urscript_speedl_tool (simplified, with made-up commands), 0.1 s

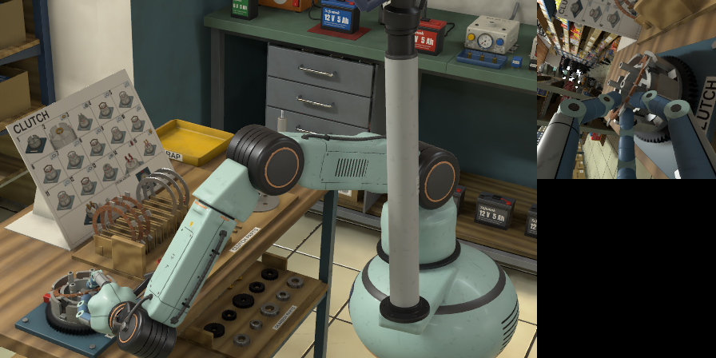R -298 960 1384, -50 25 83, 12 97 -22, 12, tips 0 -15 147, 12 7 146, -11 7 147. Base. Camera 1049, 1 46 89, 100 -3 0

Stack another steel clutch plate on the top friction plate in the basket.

speedl(in_tool([0.000, 0.004, -0.034, 0.00, 0.00, 0.00]), a=5)
rq_move(232)
set_thumb([0.000, -0.011, 0.002])
set_index([0.012, 0.007, 0.000])
set_middle([-0.017, 0.008, 0.000])
set_base([0.000, 0.000, 0.00])
